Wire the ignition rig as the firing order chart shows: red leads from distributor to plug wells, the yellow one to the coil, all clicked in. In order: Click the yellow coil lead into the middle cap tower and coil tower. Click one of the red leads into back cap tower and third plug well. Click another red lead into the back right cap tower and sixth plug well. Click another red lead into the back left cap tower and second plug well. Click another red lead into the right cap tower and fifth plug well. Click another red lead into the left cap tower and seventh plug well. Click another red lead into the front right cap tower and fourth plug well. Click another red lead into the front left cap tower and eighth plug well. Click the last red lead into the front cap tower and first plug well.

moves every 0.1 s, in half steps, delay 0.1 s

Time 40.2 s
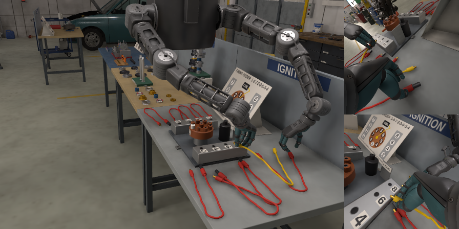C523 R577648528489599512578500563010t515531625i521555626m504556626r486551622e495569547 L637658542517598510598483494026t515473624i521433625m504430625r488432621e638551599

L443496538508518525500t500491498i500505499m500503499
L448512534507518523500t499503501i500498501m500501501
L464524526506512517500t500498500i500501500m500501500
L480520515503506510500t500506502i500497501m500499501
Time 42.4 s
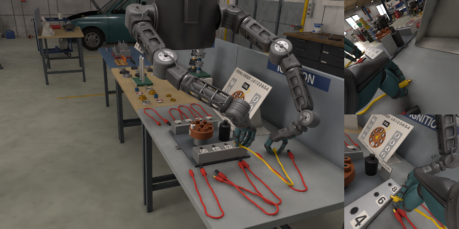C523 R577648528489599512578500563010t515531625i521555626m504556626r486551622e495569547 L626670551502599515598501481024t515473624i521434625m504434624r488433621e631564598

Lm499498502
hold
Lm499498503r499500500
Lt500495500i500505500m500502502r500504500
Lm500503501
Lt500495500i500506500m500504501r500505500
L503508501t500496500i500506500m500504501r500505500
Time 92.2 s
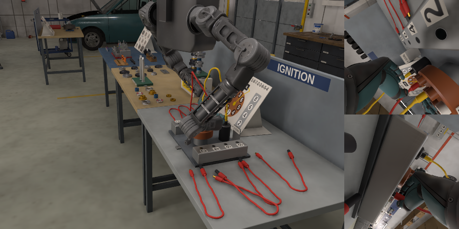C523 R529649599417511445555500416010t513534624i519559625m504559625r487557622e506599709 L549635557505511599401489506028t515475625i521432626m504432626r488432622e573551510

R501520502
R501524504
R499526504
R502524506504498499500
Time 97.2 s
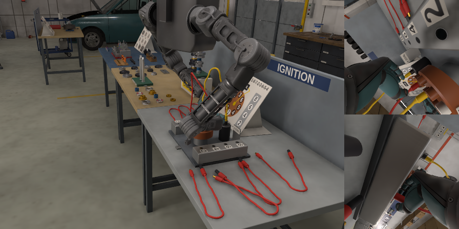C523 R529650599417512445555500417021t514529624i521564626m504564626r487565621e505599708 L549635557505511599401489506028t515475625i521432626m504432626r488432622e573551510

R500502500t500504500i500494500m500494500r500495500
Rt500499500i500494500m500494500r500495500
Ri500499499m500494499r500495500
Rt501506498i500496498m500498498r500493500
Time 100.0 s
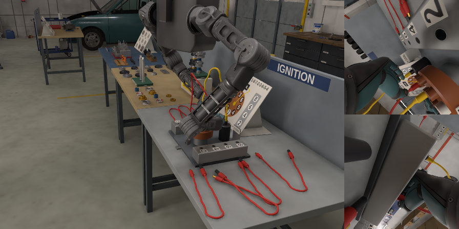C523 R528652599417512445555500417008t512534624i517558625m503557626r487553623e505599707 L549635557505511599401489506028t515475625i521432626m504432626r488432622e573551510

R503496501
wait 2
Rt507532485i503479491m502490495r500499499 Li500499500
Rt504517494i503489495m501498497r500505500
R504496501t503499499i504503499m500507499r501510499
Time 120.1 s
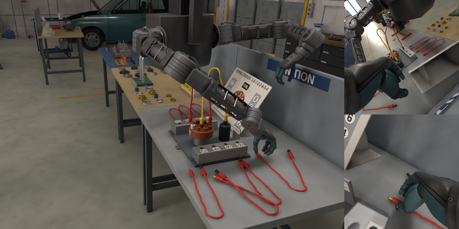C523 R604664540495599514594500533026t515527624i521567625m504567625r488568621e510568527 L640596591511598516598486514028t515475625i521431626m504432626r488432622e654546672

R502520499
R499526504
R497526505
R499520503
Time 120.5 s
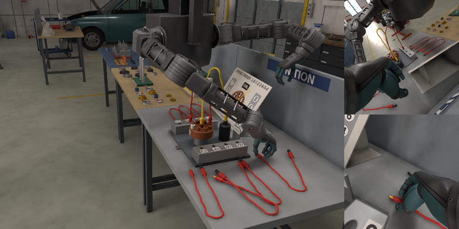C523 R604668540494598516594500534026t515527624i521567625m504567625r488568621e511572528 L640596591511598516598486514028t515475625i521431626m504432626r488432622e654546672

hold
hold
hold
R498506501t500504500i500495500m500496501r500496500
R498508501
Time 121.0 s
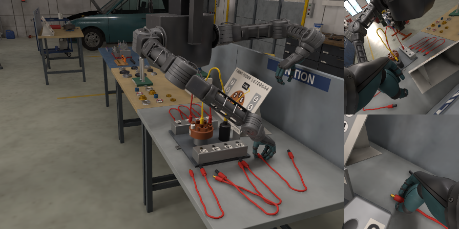C523 R605670540495599516594499534025t515527624i521567625m504566625r488568621e511573529 L640596591511598516598486514028t515475625i521431626m504432626r488432622e654546672

R498510501i500495500r500496500
Rt500503500i500495500m500496500r500496500
R493510498t500503500i500495500m500496500r500496500
Rt499498500i500495500m500496501r500496500
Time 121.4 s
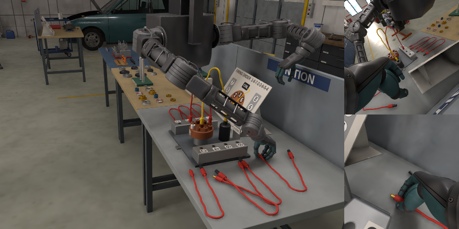C523 R605670540495599516594499534015t516531624i521560625m504561624r488562621e511574529 L640596591512598516598486514028t515475625i521431626m504432626r488432622e654546672

Ri500499500m500497501r500496500
R494508500t500504499i500497499m500502501r500494500
R491502499t501514496i500493497m500500499
R491494499t502522493i499489495m500497498
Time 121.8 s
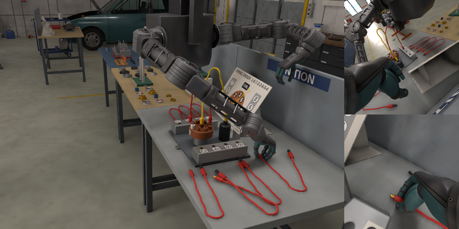C523 R605670540495599516594499534014t515530624i521558625m504559624r488557621e511573529 L640596591512598516598486514028t515475625i521431626m504432626r488432622e654546672

Rt502522492i499487495
R503494501501500502500
Rt502517494i500489496m500497499
Rt501514496i500490497
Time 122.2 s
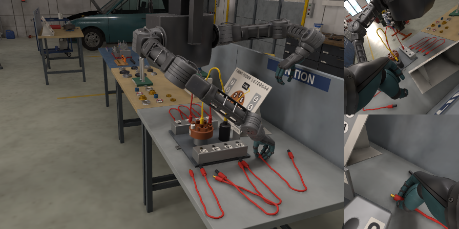C523 R605669540494598516594500534011t515534623i521559625m504560624r488556622e511572528 L640596591511598516598486514028t515475625i521431626m504432626r488432622e654546672

hold
R497488499r500498500
R500468500i499489496m500496499
R494444502
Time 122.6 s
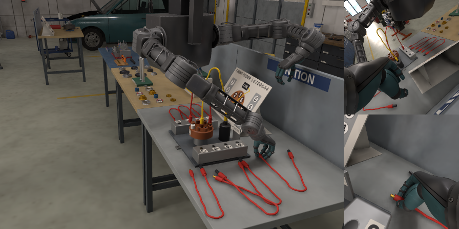C523 R604666540494598516594500534011t515533624i521558626m504560624r487556622e511570527 L640596592511598516598486514028t515475625i521431626m504432626r488432622e654546672

R481424506
R457418510
R434420515t502517495i499489496r500497499
R422434519t502519493i499487495m500495498
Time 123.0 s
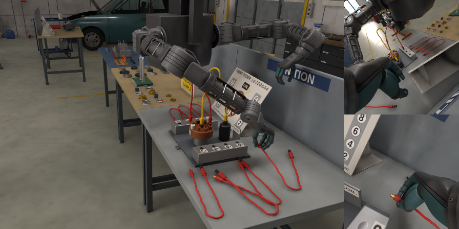C523 R599653542494599516594500534011t515533624i521558626m504560625r487556622e503554522 L640596591511598516598486514028t515475625i521431626m504432626r488432622e654546672

R418450520t502521493i499486495m500494498
R426468518t502522492i499485495
R438480516
R458490512m501494497
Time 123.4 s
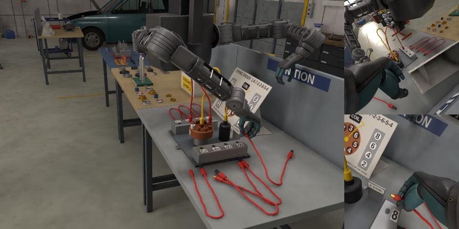C523 R583643545494599516594500534010t515534624i520559626m504559625r487555622e491542518 L640596591511598516598486514028t515475625i521431626m504432626r488432622e654546672

Rt502516495i500488496m501495498r500497499
hold
R502500499
hold
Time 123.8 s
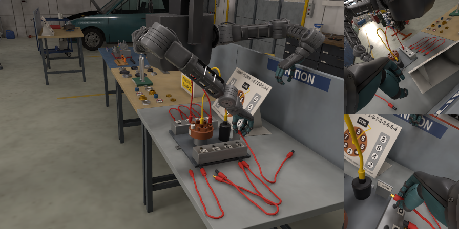C523 R579643546494598516594500534011t515533624i521558626m504559625r487553622e490541518 L640596591511598516598486514028t515475625i521431626m504432626r488432622e654546672

hold
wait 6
R503500501 B500500499
R508500504500498500500 B500499497
R513500506 B499499494
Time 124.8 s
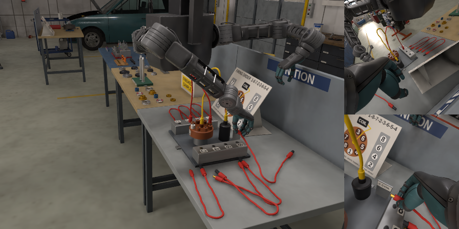C523 R579643546494598516594500534011t515533624i521558626m504559625r487553622e490541518 L640596591511598516598486514028t515475625i521431626m504432626r488432622e654546671

R516500510500496500500 B499498491
R519500513500494500500 B500497489
R523500513499494498500 B500497487
R526498515499494498500 B499497485
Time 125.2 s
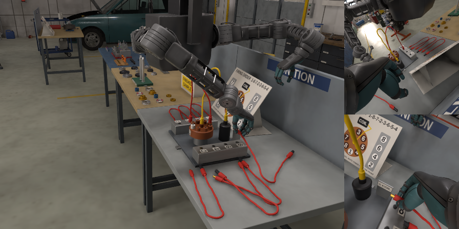C523 R580643546494598516594500535011t515533624i521558626m504559625r487553622e489542519 L637596588512598516598486511028t515475625i521431626m504432626r488432622e654546667

R528502522500494500500 B499496483
R532500521500492500500 B499496482
R536498520500492500500 B499495480
R537500524500492500500 B499495478
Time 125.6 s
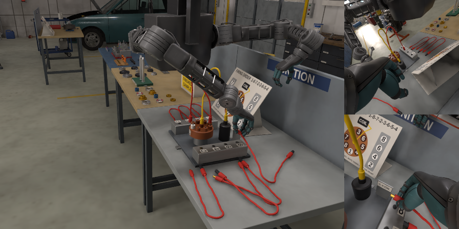C523 R580642546494599516594500535011t515533624i521558626m504559625r487553622e487544522 L633596581513598515599486507028t515475625i521431626m504432626r488432622e653546659

R538502527500492500500 B499495477
R540500527500490500500 B499495476
R543500530500490500500 B499494476
R543500530500490500500 B499494475
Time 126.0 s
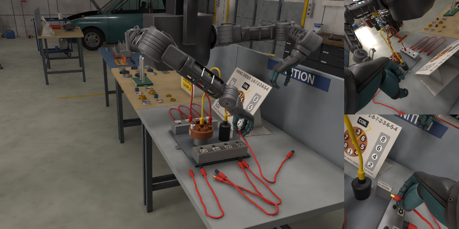C523 R580643547494598517594500535011t516533624i521558626m504559625r487553622e486547525 L627596572514598514599486499028t515475625i521431626m504432626r488432622e652546649

R543498530499490498500 B500494474
R543500530499490498500e538520513 B500494474
R545500527500490500500e538518515 B499494474
R542500531500490500500e538518515 B499494475
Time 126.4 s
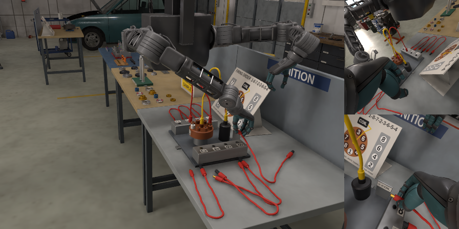C523 R580643546494598516594500535011t516533624i521558626m504559625r487553622e484550529 L620596564515598513599486493028t515475625i521431626m504432626r488432622e650545638

R540500533500490500500 B500494476
R540498527498490501500 B500495477
R540498525498490501500 B500495477
R537502528500492500500 B500495478
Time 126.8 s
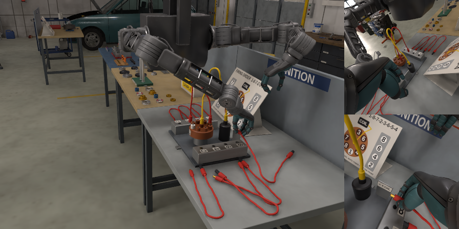C523 R580642546494599516594501535011t516533624i521558626m504559625r487553622e483552533 L613596556515598512598486486028t515475625i521431626m504432626r488432622e648546628

R533502525499492498500 B500495480
R530500522499492498500 B500496482
R528498522500494500500 B501496483
R525500517500494500500 B501497485
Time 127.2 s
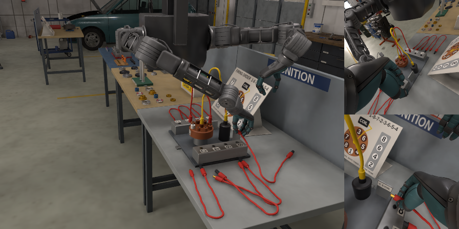C523 R580643547494599516594500535011t516533624i521558626m504559625r487553622e481555536 L606596550516598511597486481028t515475625i521431626m504432626r488432622e646546620

R521500512 B500497487
R517500513500496500500 B500498490
R515500514 B500498492
R510500505500498500500 B500499494
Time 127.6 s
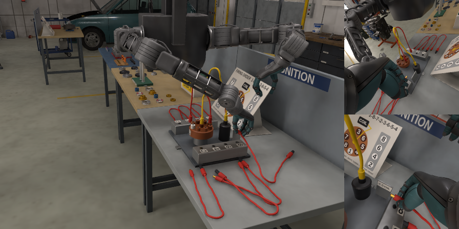C523 R580643547494598516594500535011t516533624i521558626m504559625r487553622e481556538 L602596546516598511596486477028t515475625i521431626m504432626r488432622e644546615

R505500503500498500500
hold
hold
hold
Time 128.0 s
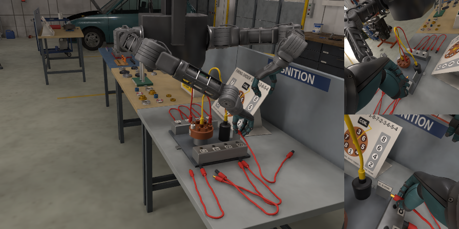C523 R580643547494598516594500535011t516533624i521558626m504559625r487553622e481556539 L602596545517598511596486477028t515475625i521431626m504432626r488432622e644546614

R500500500
hold
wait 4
L502502499
L515516499500502500500
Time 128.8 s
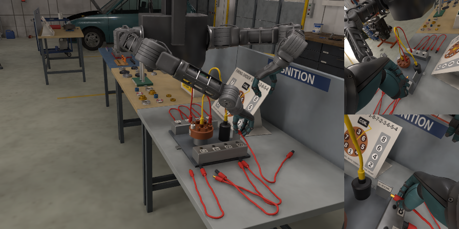C523 R580643547494598516594500535011t516533624i521558626m504559625r487553622e481556539 L602596545517598510596486477028t515475625i521431626m504432626r488432622e644546614

L530534501500504500500
L544554498501510497500
L551568496501516497500
L556580492501520497500
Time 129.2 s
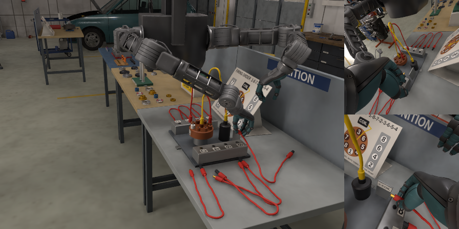C523 R580643547494598516594500535011t516533624i521558626m504559625r487553622e481556539 L609606544518598510594485470028t515475625i521431626m504432626r488432622e644548614

L560588491499520498500
L560592491499522498500
L558594490499522498500
L554596491499522498500e489520468
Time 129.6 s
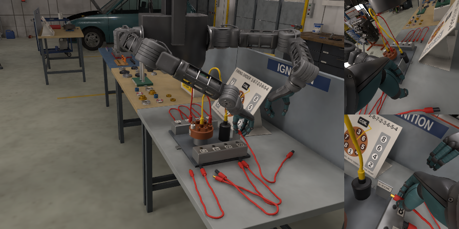C523 R580643547494598516594500535011t516533624i521558626m504559625r487553622e481556539 L622624543520598507589485457028t515475625i521431626m504432626r488432622e643554610

L554596491500522500500
L552596491500522500500
L548598493500522500500
L539594496501520502500
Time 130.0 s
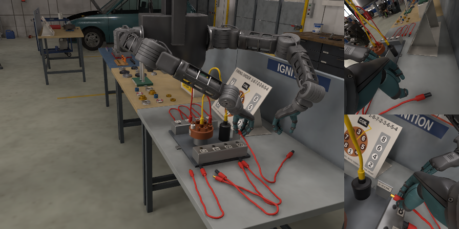C523 R580643547494598516594500535011t516533624i521558626m504559625r487553622e481556539 L633646541520598504580486442028t515475625i521431626m504432626r488432622e640560603

L531586498499516503500
L523570499498512501500
L515552499
L506530500
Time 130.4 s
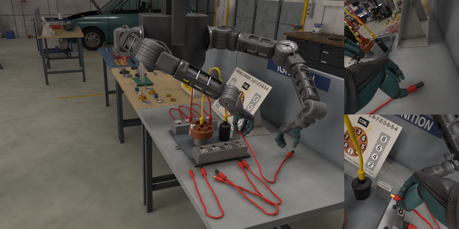C523 R580643547494598516594500535011t516533624i521558626m504559625r487553622e481556539 L637660541520598502576486437028t515475625i521431626m504432626r488432622e636567597

hold
L500500500
hold
hold
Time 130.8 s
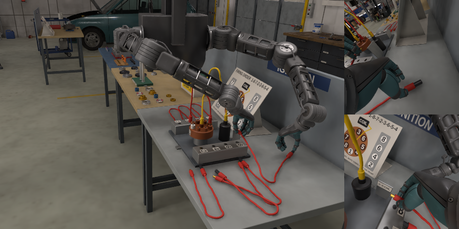C523 R580643547494598516594500535011t516533624i521558626m504559625r487553622e481556539 L637660541520598502576486437028t515475625i521431626m504432626r488432622e636567597

hold
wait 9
L503518503502504499500
L506534506
L506542506
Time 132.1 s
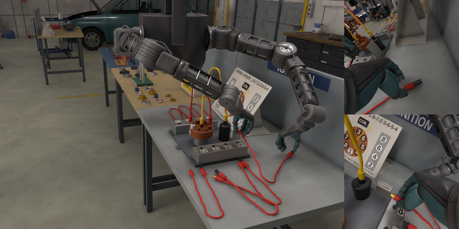C523 R580643547494598516594500535011t516533624i521558626m504559625r487553622e481556539 L638663541520598503575486436028t515475625i521431626m504432626r488432622e635569596

L508536504
L506526500
L504518499
L502508499
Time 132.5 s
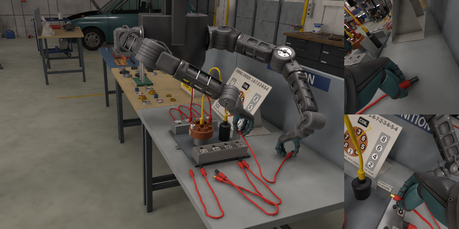C523 R580643547494598516594500535011t516533624i521558626m504559625r487553622e481556539 L639669542520598503575486436028t515475625i521431626m504432625r488432622e633572595

L500504500500502500500m500499500
hold
hold
hold
Lm500498501
hold
Lr500499500
hold
hold
Lm500497502
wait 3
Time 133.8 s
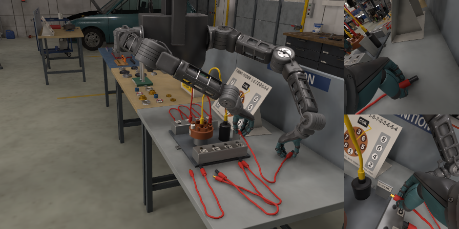C523 R580643547494598516594500535011t516533624i521558626m504559625r487553622e481556539 L639669541520598503575486435028t515475625i521431626m504432625r488431622e633572594

Lm499497501
hold
hold
hold
Lm500496502
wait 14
Lm500495502
Lt500494500i500506500m500504501r500505500
L499508503m500505500
Lt500494500i500506500m500505500r500505500
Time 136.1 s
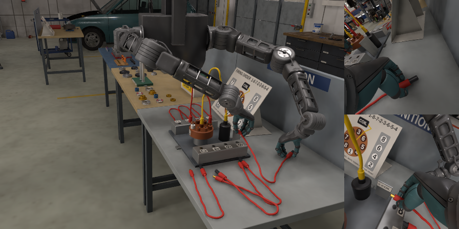C523 R580643547494598516594500535011t516533624i521558626m504559625r487553622e481556539 L639669542520598503575487435020t515471625i521435626m504435625r488434622e633572594

Lt500494500i500506500m500505500r500505500
L502506499t500499500i500506500m500504501r500505500
Lt500496499i500503499m500499500r500507500
Lt501487496i499506498m500500499
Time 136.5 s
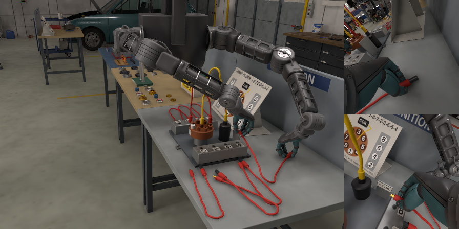C523 R580643547494598516594500535011t516533624i521558626m504559625r487553622e481556539 L639669542520598503575487435015t515470625i521440626m504440625r488440622e633572594

Lt502478492i499509496m500501499
R498498501 L499496504t502475491i499514495m500505499
R497494499 L496476514
R496488499e485502494 L494448521
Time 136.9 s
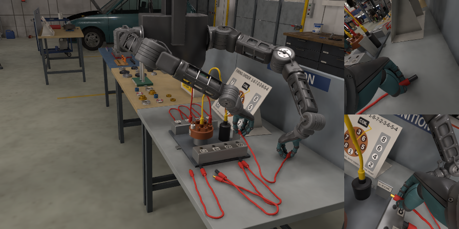C523 R579642547494598516594500535011t516533624i521558626m504559625r487553622e481556539 L638668542520598503575486435010t516465624i521439626m504439625r488442622e634571596

R494482500501496496500 L492422528m500505498r500502500
R489480499499494492500 L486408534t502479492m500505498
R485476499498490488500e463512485 L477398539e536448566
R483474499499488485500e455522483 L471392539501498502500e530450566
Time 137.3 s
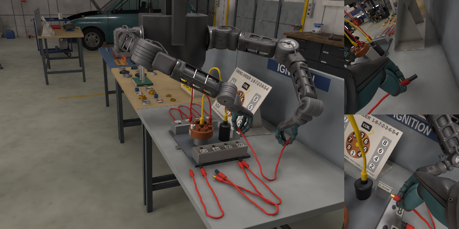C523 R578638546498599515592496539011t516533624i521558626m504559625r487553622e475557536 L636650549521598502575486435009t516464624i521440626m504440624r487443623e642561608

R480476498501484483500 L466392538499498504500e526458565
R479476499499482479500 L461394536496498512500
R475476502498480475500 L457396535491496524500
R473474502498480473500 L452400535487496532500
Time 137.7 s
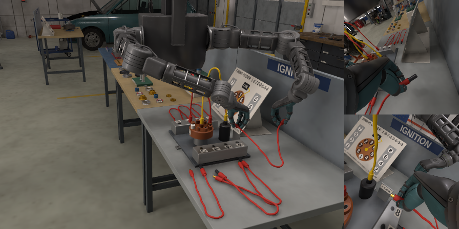C523 R574633546511598515585483549011t516533624i521558626m504559625r487553622e465562533 L628629556513599498577489437009t516463624i521439626m504440624r487443623e647555622

R473478502498478473500t501518494i499487495m500495498 L451410531485496537500
R473482502498476473500t501517494 L449424525481498538500
R473486502495476472500t501518494 L450434521479498538500
R475486502495478472500t501517495i500488496 L449444519479500538500
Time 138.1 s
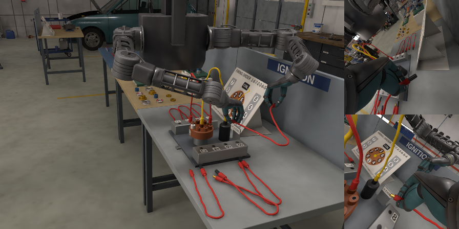C523 R569628547527595516572469563010t516533624i520558626m504559625r487553622e455569532 L617612561488598485579500439009t516463624i521439626m504440624r488443622e648554637

R475488502495478472500 L451450516479502538500
R476490504495476472500 L451458512478502537500
R476490504495476472500 L451464510476504535500
R476492504494476470500 L448470509475506533500
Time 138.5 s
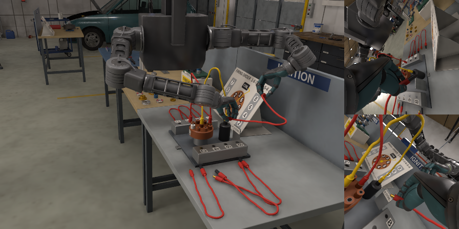C523 R565625547545588518551458575010t516533625i521558626m504559625r487553622e448577534 L604602563462587469576510436009t516463624i521439626m504440624r488444622e648555646

R475492506494474470500 L447474505473508534500
R475494506494474470500t501520493i499486495m500494498r501498500 L448480502475508533500
R477496506492474469500t501518494i499487495m500495498 L450486502475510531500
R478498503492474469500t501520493i499486495m500494498 L449490500474514530500
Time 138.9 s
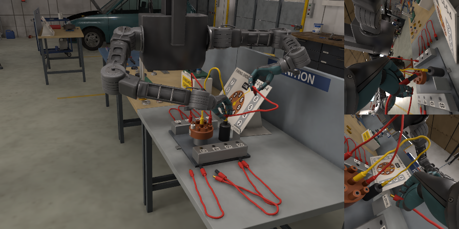C523 R561624548557579523530454584010t516533625i522558626m504559625r487553622e443584536 L595598563445572459571514431009t516463624i521439626m504440624r488444622e647555650

R477498506492472469500t501518494i499487495m500495498 L448494496473516528500
R478498505492472469500r500498499 L449498493475516527500
R478500505492472469500 L451504493476518525500
R479502507492472469500 L455510490476520525500
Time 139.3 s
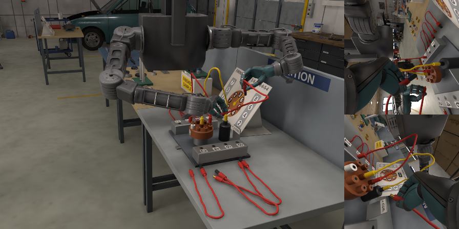C523 R557623550568566531503455589010t516533625i522558626m504558625r487553622e442589538 L584596562428553455560513421008t516463624i521439626m504440624r488444622e648556647

R481504506490472470500 L456512487478522522500
R484502507490474470500 L457518485480522521500e504502440
R484504507491472471500 L459522484481524519500e501500432
R482506508491472471500 L462526481483526518500
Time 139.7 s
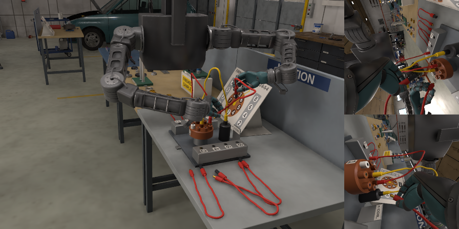C523 R553623552574553541477463590010t516533625i522558626m504558625r487553622e444592540 L574599559415534461545509411008t516463624i521439626m504440624r488444622e648556636

R485506507491472471500t501519493 L463530478484526516500
R486506509491472471500t501518494 L465534476486526515500
R487510511491472471500e521500499 L469540475490528514500
R487512513489472472500 L474548471492528513500
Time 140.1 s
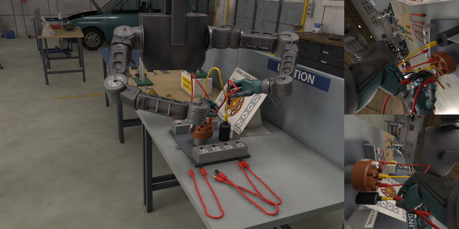C523 R550624554575540552453476585010t516533625i522558626m504558625r487552622e447594541 L567605555406521475526504404008t516463624i521439626m504440624r488444622e646559619

R489512512489470472500 L477556468491528511500
R492514513489470472500 L481564466493524511500e459534408
R495516516489470472500 L488574464496518508500e456538416
R497518518489472474500 L496584461497512503500e456538428
